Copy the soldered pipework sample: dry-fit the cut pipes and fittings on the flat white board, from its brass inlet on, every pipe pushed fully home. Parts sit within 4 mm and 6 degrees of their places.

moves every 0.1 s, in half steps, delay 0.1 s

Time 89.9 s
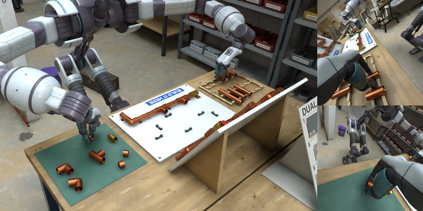C535 R440694475500600500521500598011t522535653i523579655m509554592e340627493 L593694601500600500573500568005t522458653i524422655m509444579e574629719

Rt501508498i502491497m500500498
Rt502515496i503485495m500499496
Rt502517495i502484495
Rt502517495m500500496
R500496500i502484495m500500496
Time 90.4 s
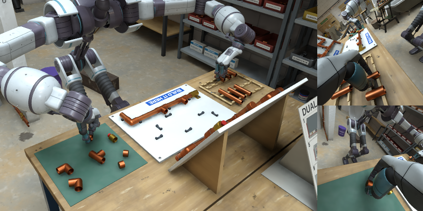C535 R440694475500600500521500598008t522537653i524577654m509553589e340627493 L593694600500600500573500568005t522458653i524422655m509444579e574629719

R500478500m500500496
R502456504500502500500m500500496
R512438520502510501500
R526432540502520504500m500500496
R539450557503530505500e495480503
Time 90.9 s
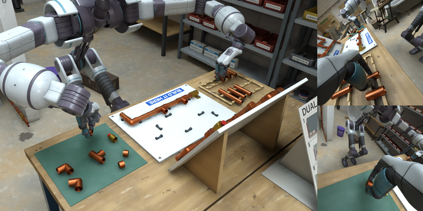C535 R441686476500600500524500597008t522537653i524577654m509554583e339625493 L593694600500600500573500568005t522458653i524422655m509444579e574629719

R545472567506536505500e495482503
R547486571506538505500m500502498
R547494571506536505500
R547500571505536504500
R546504573505538504500e496496502
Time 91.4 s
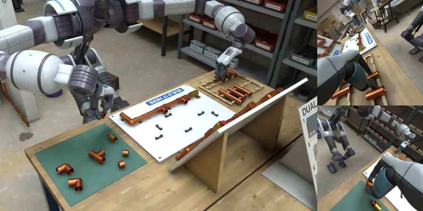C535 R452678493494600504553499585009t522537653i524577654m509555579e338622494 L593694601500600500573500568005t522458653i524422655m509444579e575630719

R546508573505538504500e500490500
R545516570505536504500
R539532559503530505500
R529544546503524503500
R515548526503514500500
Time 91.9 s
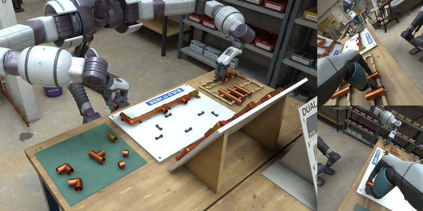C535 R463682512490599510577501564009t522537653i524577654m509555579e340620493 L593694601500600500573500568005t522458653i524422655m509444579e575630719

R503540508
R500524500
hold
hold
hold
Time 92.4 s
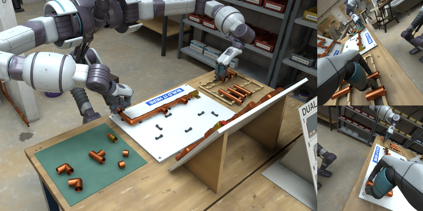C535 R465690515491599511580501559009t522537653i524577654m509555579e341623493 L593694600500600500573500568005t522458653i524422655m509444579e574630719

R501504498502500501500
R502508494e507494498
R504508493502500501500
R504504495
R503504497
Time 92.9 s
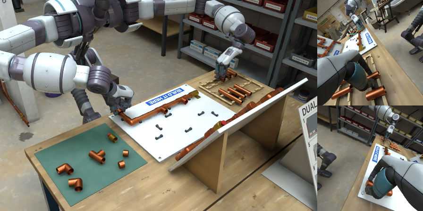C535 R466691514490599513580501559009t522537653i524577654m509555579e342622492 L593694601500600500573500568005t522458653i524422655m509444579e574629719

R504500495
R503502497
R501502498
R501502498
R503502497
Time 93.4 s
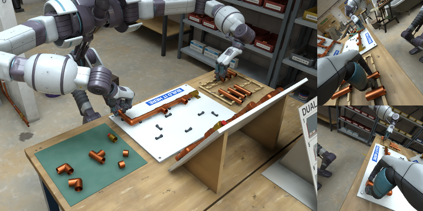C535 R467691513490599512580501560009t522537653i524577654m509555579e343623492 L593694600500600500573500568005t522458653i524422655m509444579e574629719

R503502497496500499500
R504500495494500495500
R501498498494500495500
R500500500t503516495i502484495
hold
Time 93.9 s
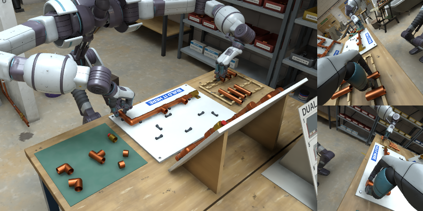C535 R467692512492599509580501560009t522537653i524577654m509555579e342623492 L593694600500600500573500568005t522458653i524422655m509444579e574629719

hold
hold
R501500498495500496500
R503498497491498492500
R504498495489498491500
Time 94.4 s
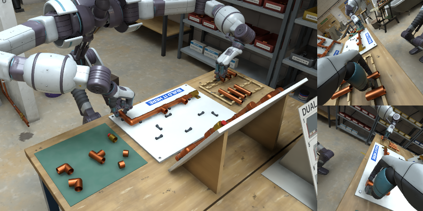C535 R468692512494600507580501560009t522537652i524577654m509555579e342623493 L593694600500600500573500568005t522458653i524422655m509444579e574629719

R505500494491500492500
R507500495492500494500
R505500497495500496500
R503500497497500497500
hold
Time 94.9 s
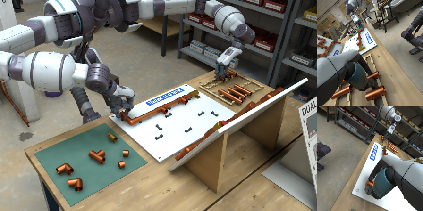C535 R469692511499600500580500560009t523537652i524577654m509555579e340623493 L593694601500600500573500568005t522458653i524422655m509444579e574629719

R501500498
hold
hold
hold
Rt500508498i501492498 L500478500
Rt499500500i500499500 L497456497
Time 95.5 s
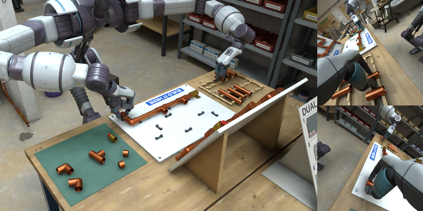C535 R470692510500600500580500560009t523537653i524577654m509555579e340623493 L593694601500600500573500568005t522458653i524422655m509444579e574629719

Rt500499500i500501500 L483440480
L467440459498500499500
Rt500500499i500501500 L452452436
R498496499t500499500i500501500 L441472424498500499500
R498476499t500495500i499505500m500500501 L435486416497500497500e518486445
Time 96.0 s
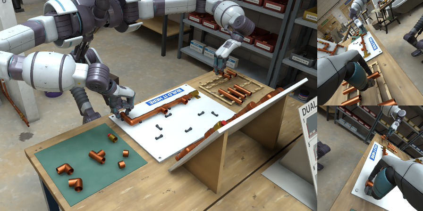C535 R470692510500600499580500560012t523535653i523579655m509555579e340623493 L587680593501600499573500568005t522458653i524422655m509444579e576626715

R500456497500502500500t500494501i499507500m500500502e495482503 L435492416497500497500e518484439
R498454490500514500500t499496501m500500507e487480510 L435494416497500497500e517488441
R496460480500528500500m500501509e474484512 L434498417496500499500e515490436
R494474474500536500500t499500500m500500507e470492514 L434502417496500499500e513492435
R493482471501538498500e470492514 L434500414494502498500e513492427
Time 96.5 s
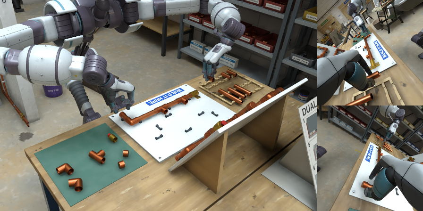C535 R469683508500600500586501552021t522529653i522586655m509555585e337620495 L569678571503600498573499568005t522458653i524422655m509444579e581623699

R492492472501538498500m500500503 L434500414e510490427
R493492471500538500500 L435498416497500497500e507486424
R493494471498538499500m500500502e477500512 L435500416495500496500e505490420
R493494471498538499500m500500502 L434502414e502490420
R492498472500540500500 L434502417496500499500e499492418
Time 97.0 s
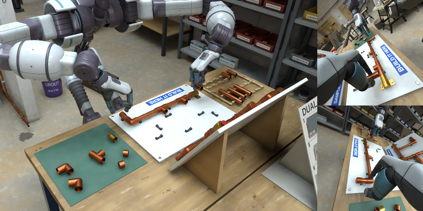C535 R467680500500600500598500519021t521529653i522586655m509555590e330618498 L552678548506600495573499568005t522458653i524422655m509444579e583620678

R493494471498540499500m500499502 L435496416494500498500e493484413
R492498472497538500500e485498508 L434504417e490488416
R494494474497538500500 L434502414494500498500e487488413
R491504474500538500500 L437516417e484498410
R495498469498538499500 L440518420497500497500e480494412
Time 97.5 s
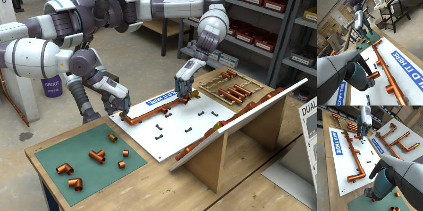C535 R465679493500600500599500483020t521529653i522586655m509554593e326618500 L534679526507599493573500568005t522458653i524422655m509444579e581617654

R493500471500538500500 L451534434497500497500e483504430
R492498472499538502500 L465542455e488512450
R494500474497538500500 L484544479
R494500474497538500500 L497540495
R495500472500538500500 L501522498497500500500
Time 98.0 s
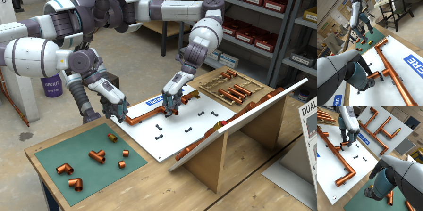C535 R464678485500600500586500450020t521529653i522586655m509554593e325618501 L523687511509599491574499568005t522458653i524422655m509444579e577618637

R493500471500538500500 L502508501
R493500471499540502500
R492500472499540502500
R494502474499538502500e521486491 L500500500
R493502471499538502500
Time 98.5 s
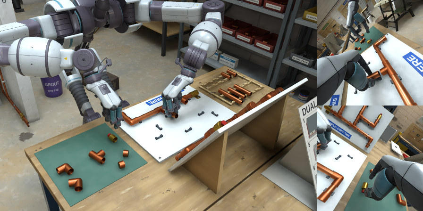C535 R462678477501600501563500422020t521529653i522586655m509554593e329617499 L523690511509599490574500568005t522458653i524422655m509444579e577620638

R495500472499538502500
R494502474499538502500
R492502472499538502500
R493502471499538502500
R495502472500538503500e534482487
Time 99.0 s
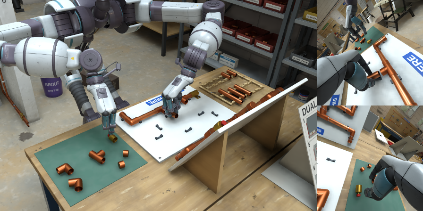C535 R460679470501600500532500405020t521529653i522586655m509554593e334615496 L523690511509599490574500568005t522458653i524422655m509444579e577620638

R495502472500538503500
R495500472499538502500
R492504472499538502500
R493504471499538502500
R493504471500538503500
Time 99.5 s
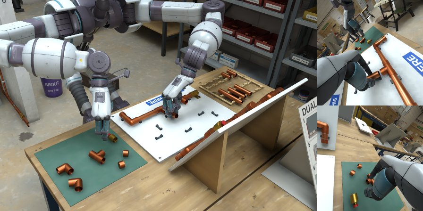C535 R458679462502600500497500400020t521529653i522586655m509554593e343613493 L523690511509599490574500568005t522458653i524422655m509444579e577620638

R495504472502538501500e540488490
R495504472500540500500
R495504472499540502500
R494506474500538503500
R494508474500534503500
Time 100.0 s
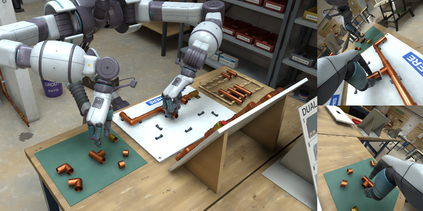C535 R456680454502600500462501408020t521529653i522586655m509554593e352611491 L523690511509599490574500568005t522458653i524422655m509444579e577620638

R495512475499532502500
R496514480499526502500e529500493
R498516487500520500500e520500496
R498510493e513500498
hold
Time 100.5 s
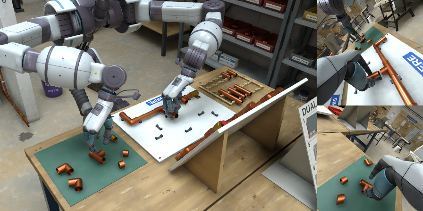C535 R455683448501600500438501422020t521529653i522586655m509554593e360612489 L523690511509599490574500568005t522458653i524422655m509444579e577620638

hold
R500500500 Lt501483494
R501500498
R503502487500502500500 L496506502498498499500
R507506477500504500500 L495510503497496497500
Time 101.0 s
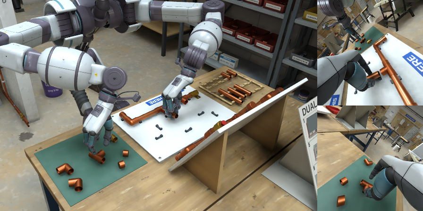C535 R455683448501600500438501422020t521529653i522586655m509554593e360612489 L523690511509599490573500568005t522458653i524422655m509444579e577620638

R507518477 L493510505
R505528485 L496506505
R502534494 L495504506
R501536498 L496500505
R500534500e508508497 L497498503
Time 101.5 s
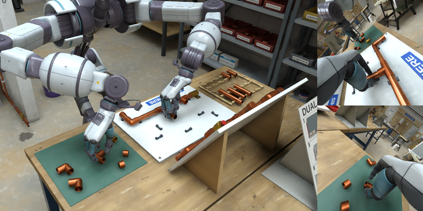C535 R456690444501600500437501423020t521529653i522586655m509554593e363615488 L521692512510599489572500569005t521458653i524422655m509444579e578620639

R500528500 L499496502
R500516500500500500500 L497498503
L496498505502500501500
L496500505503500503500
L496500505505500504500
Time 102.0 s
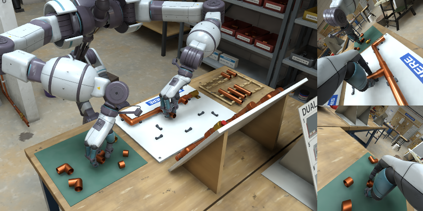C535 R456695444501600500437501423020t521529653i522586655m509554593e364616487 L521691513509599490572500569005t521458653i524422655m509444579e578620639

L497502503
hold
hold
hold
Rt500504500i500496500 Lt501491498i501509498
R502500501t500505500i501495500 Lt501500500i500501500
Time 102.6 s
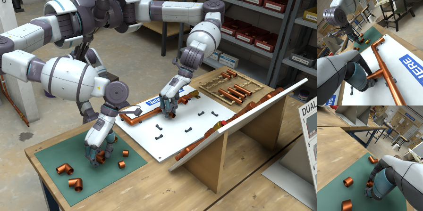C535 R456695444501600500437501423020t521530653i522586655m509554593e363616487 L520692514508599491572500569005t521458653i524422655m509444579e578620639

Rt500505500i501495500 Lt500501500i500499500
Rt500504500i501495500
Rt500504500i500495500 Lt500500499i500499500
Rt500504500i500495500 Lt500501500
Rt500502499i500497499 Lt500505500i499496500m500500501
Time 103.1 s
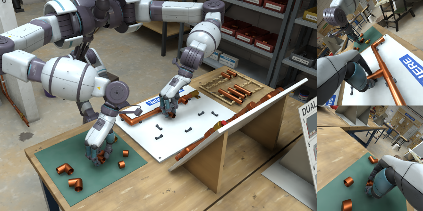C535 R457695444501600500437501423010t522536654i523579655m509554593e364616487 L520692514508599491572500569009t521461653i524420656m509444579e578620639

Rt500509497i501491497m500500497 Lt500509500i499493499m500501506
Rt501515495i502485495m500499496 Lt500507500i499496499m500502509
Rt502517495i503484495 Lm500502509
Rm500500496 Li500501500m500500507
Ri503484495m500500496 Lm500501504
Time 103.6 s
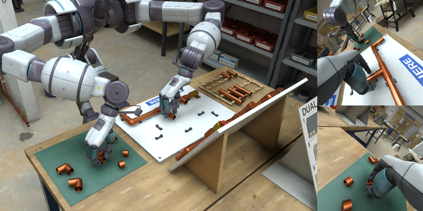C535 R457695444501600500437501423008t521537652i524578654m509554589e364616487 L520692514508599491572500569018t521468653i523415655m509446588e578620639

Rm500500496 Lm500500503
Rm500500496 Lm500499502
hold
Rm500500496
hold
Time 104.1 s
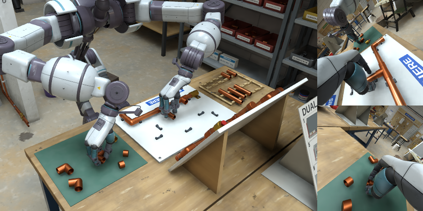C535 R457695444501600500437501423008t521537652i524578655m509554583e364616487 L520692514508599491572500569018t521469653i523415655m509445592e578620639

Rm500501497
L506500492503500503500
L518502476508500506500e494508479
Rm500501499 L527506465511502509500e490518465
L531506461511504509500e487520457
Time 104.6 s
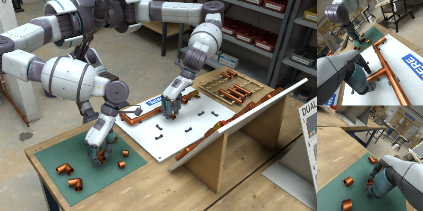C535 R457694444501600500437501423008t521537652i524578655m509555580e364616487 L522692511505600495572500569018t521469653i523415655m509445593e577621637

L523504470508502506500
L510500485
hold
R499498502
hold
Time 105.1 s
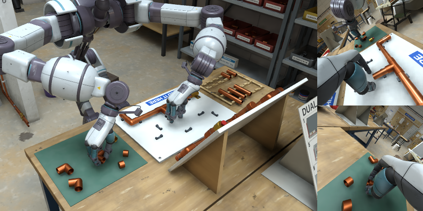C535 R457695444501600500437501423009t521537652i524578655m509556579e364616487 L526693506501600499573500568018t521469653i523415655m509445593e575624630

Lt500497500i500503500
Lt500493500i500507500
Lt500495500i500505500
Lt500496500i501505500
Lt500496500i501504500
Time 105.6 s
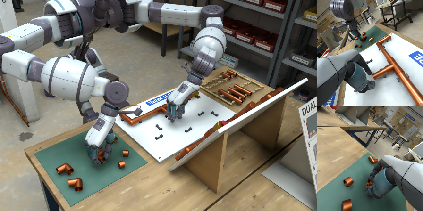C535 R456695444501600500437501423009t521537652i524578655m509556579e364616487 L526693506501600499573500568010t521463653i523421655m509445593e575624630

hold
Lt500499500
Lt501494498i501507498m500500498
L499500502t500501500i499500500m500501500
L496500505t500496499i500504499m500501499
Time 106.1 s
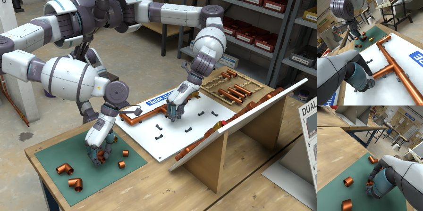C535 R456695444501600500437501423009t521537652i524578655m509556579e364616487 L526693506501600499573500568001t522458652i525428654m509445592e575624631

L495500506t500493498i501506498m500500496
L494500508t501489497i502510497m500500496
L494500508t501495499i501504499m500500496
L494500508t500500501i500499500m500500496
Rt503516496i502484495 L494500508t499508503i498491503m500500505
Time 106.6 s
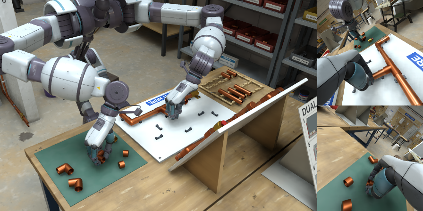C535 R456695444501600500437501423009t521537652i524578655m509556579e364616487 L524693508501600499573500568000t522451651i525433652m509446587e576624632

Lt499507502
Lm500500503
L500500500m500500502
hold
hold
R500478500 L503496500t500503500i500498499
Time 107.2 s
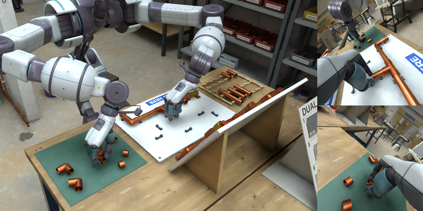C535 R456695444501600500437501423009t522537653i524578655m509556579e364616487 L524693509501600499573500568003t521458653i524425655m509446593e576624632

R502454501500498500500 L503490497t500506500i499494499
R511440512498488499500 L503472497t500507500i499493500
R522444521497476500500e489474507 L506456502e499476502
R528458526497466500500e489476507 L526446519e506474524
R531474529498462499500e485486505 L550446537e514480546
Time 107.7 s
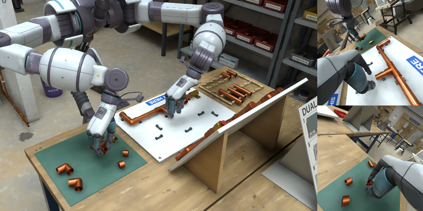C535 R459683447501600499446500416009t522537653i524578655m509556579e362612488 L525686509501600499573500568013t521465653i523418655m509446593e576621633

R531486532498462499500e483496504 L574462552502500501500e517492557
R532488530497462497500e486496504 L585476557e518498565
R531492529497462497500e486496504 L590490561e518510568
R531492529497462497500 L589496562e515510568
R532494530497462497500 L590500564e512508566
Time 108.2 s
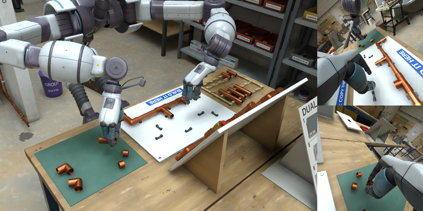C535 R468679454503600497479497402009t522537653i524578655m509556579e358610489 L545678523501600499573500568014t521466653i523418655m509446593e580620649

R532496530496462499500 L591500562e511510562
R531500532497462500500 L590502564e509514557
R531500529498462499500 L589502562e506510558
R531496529497462497500 L590498561e503504555
R529500530496464499500 L589502562e502506547
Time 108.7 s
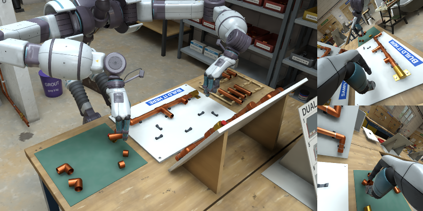C535 R477678462504600495514494401009t522537653i524578655m509556579e356610490 L569678539500600499573500568014t521466653i523418655m509446593e583623666

R531500532496462499500 L589500562e501504545
R532500530497462500500 L591500562e500506540
R531500529497462500500 L591500562e499504538
R531500529496462499500 L589502562e500506531
R531500529496462499500 L589502562e499504526
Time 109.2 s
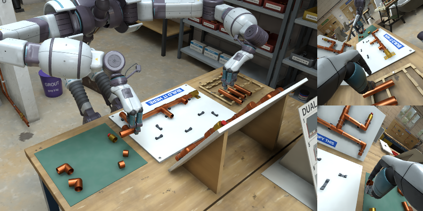C535 R486678471506599492550490414009t522537653i524578655m509556579e354610490 L596678558500600499573501568014t521466653i523418655m509446593e583625679

R531500529497462500500 L587502561e500506518
R532500530497462500500 L584506559e499502517
R531502529496462502500 L575516554503498500500
R531500529494462500500 L557518538
R531500529497462500500 L539520525
